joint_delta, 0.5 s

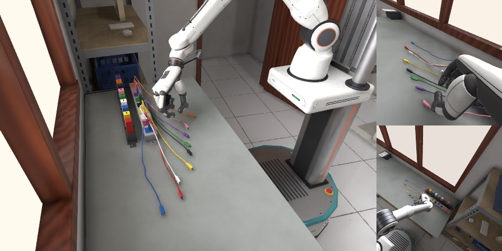R joints 16 40 99 -101 -52 109, 665 9 64, -16 36 -92, 91 41 0, 8, tips 24 46 154, 25 88 157, 9 62 105, -14 57 94, -30 55 84. Torso joints 566. Base. Camera 882 820 651, -25 -76 -61, -95 31 0

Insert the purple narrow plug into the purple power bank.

R484562461529457502499t500500500i500500500m500500499r500500499l500500500 B500500500
